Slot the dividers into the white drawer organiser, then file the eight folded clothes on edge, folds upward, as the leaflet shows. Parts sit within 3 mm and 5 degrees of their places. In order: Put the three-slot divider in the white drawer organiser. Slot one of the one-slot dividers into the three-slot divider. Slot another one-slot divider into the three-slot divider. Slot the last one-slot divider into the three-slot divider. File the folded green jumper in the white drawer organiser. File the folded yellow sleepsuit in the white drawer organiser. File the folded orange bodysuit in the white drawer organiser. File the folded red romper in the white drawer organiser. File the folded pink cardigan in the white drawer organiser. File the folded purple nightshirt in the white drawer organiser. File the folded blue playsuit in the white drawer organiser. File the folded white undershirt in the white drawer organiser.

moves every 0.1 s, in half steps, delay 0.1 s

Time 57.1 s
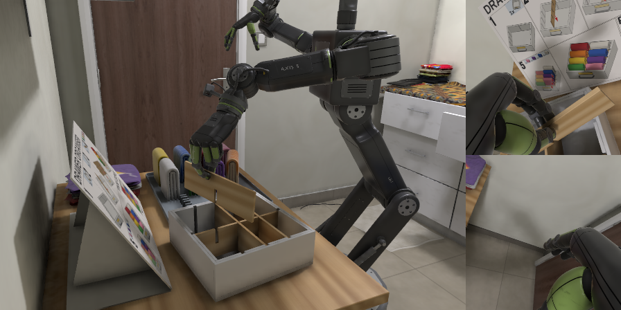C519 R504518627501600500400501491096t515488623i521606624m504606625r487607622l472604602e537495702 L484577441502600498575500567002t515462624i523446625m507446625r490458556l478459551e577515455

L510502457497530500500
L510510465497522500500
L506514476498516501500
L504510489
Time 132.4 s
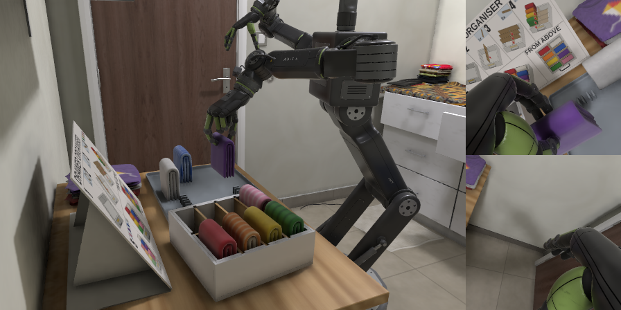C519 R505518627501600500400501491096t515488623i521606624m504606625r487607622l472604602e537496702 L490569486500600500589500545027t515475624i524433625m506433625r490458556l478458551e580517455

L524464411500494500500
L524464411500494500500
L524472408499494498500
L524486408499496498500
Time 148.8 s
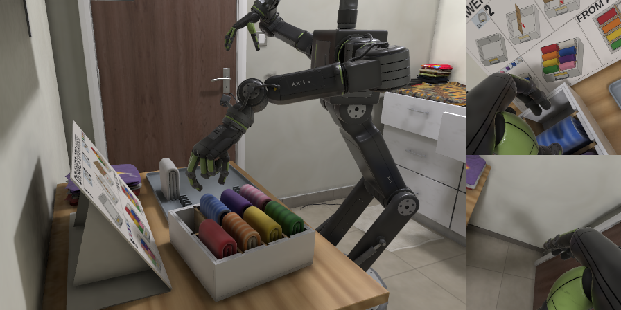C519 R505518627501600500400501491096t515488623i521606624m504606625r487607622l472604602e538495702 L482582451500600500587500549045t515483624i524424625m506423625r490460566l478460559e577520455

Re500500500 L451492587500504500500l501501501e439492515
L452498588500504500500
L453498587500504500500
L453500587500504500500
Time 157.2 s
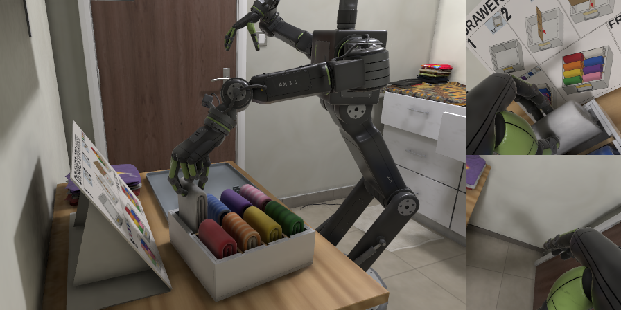C519 R504518627501600500400501491096t515488623i521606624m504606625r487607622l472604602e538494702 L475586434500600500585500552026t515474625i524434626m506434626r490457556l478458551e571521457

L503550503
L503538503
L504524502
L503510503
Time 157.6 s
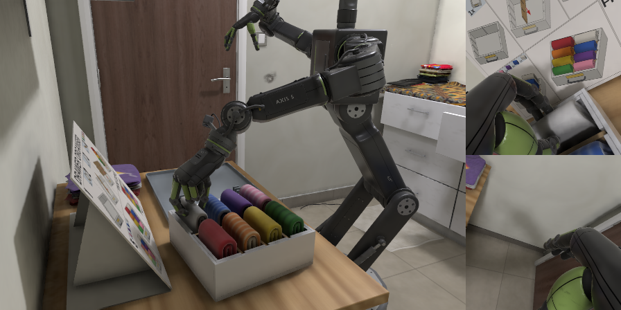C519 R504518627501600500400501491096t515488623i521606624m504606625r487607622l472604602e538494702 L475595434500600499585501552026t515474625i524434626m506434626r490457556l478458551e569524458

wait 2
Lt501491498i499504499m500503499
Lt500497500i500501500m500501500
Lt500501500i500499500m500499500
Lt500503500i500497500m500497500
Lt500505500i500495500m500495500
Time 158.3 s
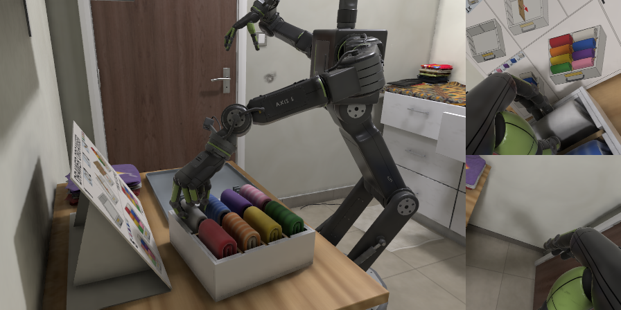C519 R504518627501600500400501491096t515488623i521606624m504606625r487607622l472604602e538494702 L475596434500600499585501552029t515476625i524432626m506432626r490457556l478458551e569524458

Lt500509499i500490499m500490499r500500503l501502502
Lt500507500i500493500m500493500r500501503l500501503
Lt500503500m500496500r500502507l501502506
L501490502r500501504l500501503
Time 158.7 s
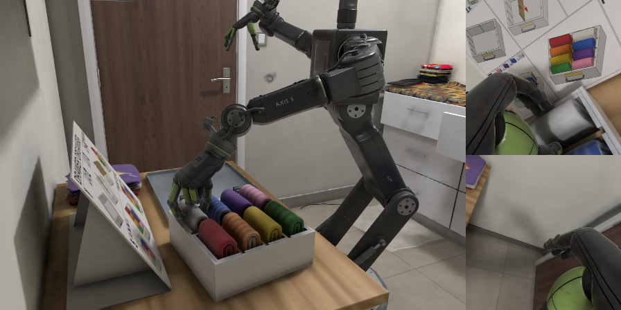C519 R504518627501600500400501491096t515488623i521606624m504606625r487607622l472604602e538494702 L475596434500600499585501552046t514484624i524424625m506423626r490458558l478459553e569524458

L501460502t501499500l501502503
L504426502r500500502l500501503
L518406508
L533400517r500500502
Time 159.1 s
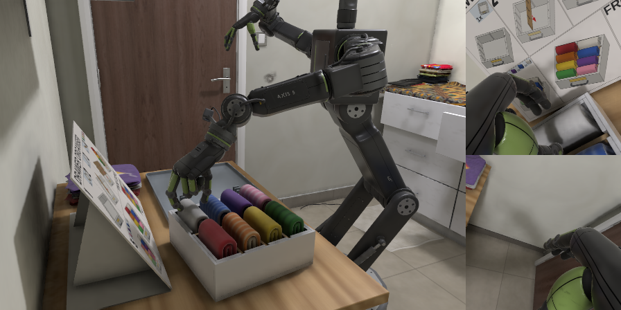C519 R504518627501600500400501491096t515488623i521606624m504606625r487607622l472604602e538494702 L476585434499600499585501552045t515483625i524423626m506423626r490459563l479461558e573521456

L549414524r500500502l500500501
L560434527
L559452526
L547466521r500501501
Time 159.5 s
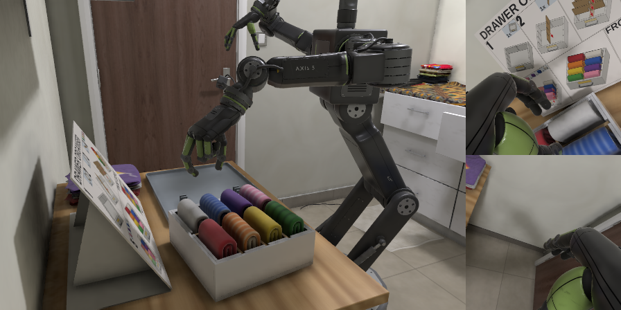C519 R505518627501600500400501491096t515488623i521606624m504606625r487607622l472604602e538494702 L487569439499600499585501552045t515483625i524423626m506423626r490459565l478461559e586518454

L524482513
L508494506
L503498503
hold
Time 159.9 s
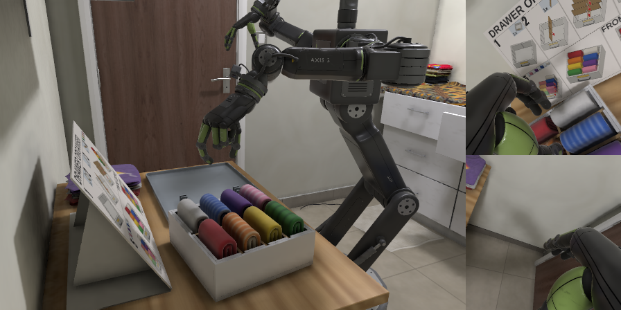C519 R504518627501600500400501491096t515488623i521606624m504606625r487607622l472604602e538494702 L491566441499600499585501552045t515483625i524423626m506423626r490460566l478461559e589518454

hold
hold
L504498502
L504498502
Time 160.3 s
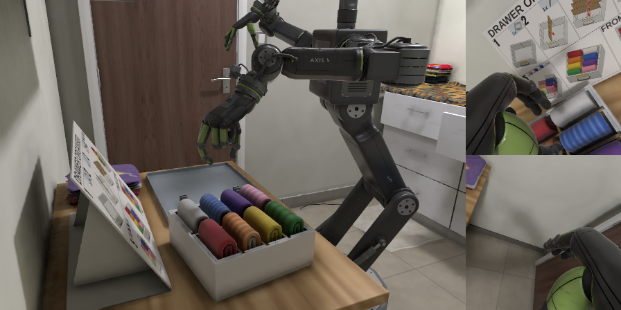C519 R505518627501600500400501491096t515488623i521606624m504606625r487607622l472604602e538494702 L491566441500600499585501552045t515483625i524423626m506423626r490460566l478461559e590518454

hold
hold
hold
hold
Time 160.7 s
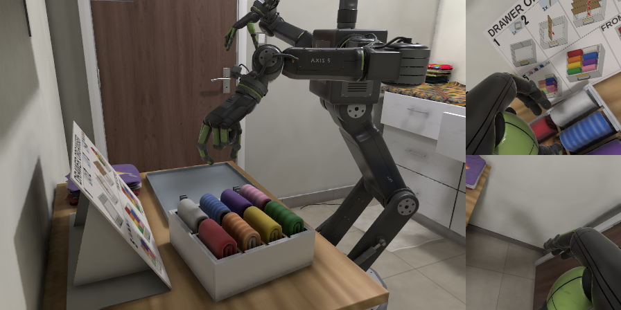C519 R504518627501600500400501491096t515488623i521606624m504606625r487607622l472604602e538494702 L492566441500600499585501552045t515483625i524423626m506423626r490460566l478461559e590518454

hold
hold
hold
hold
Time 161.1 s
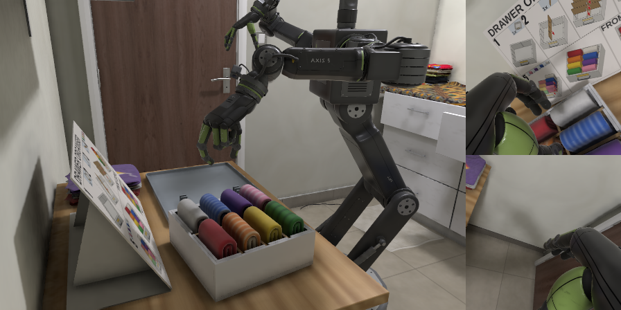C519 R505518627501600500400501491096t515488623i521606624m504606625r487607622l472604602e538494702 L492566441500600499585501552045t515483625i524423626m506423626r490460566l478461559e590518454

done
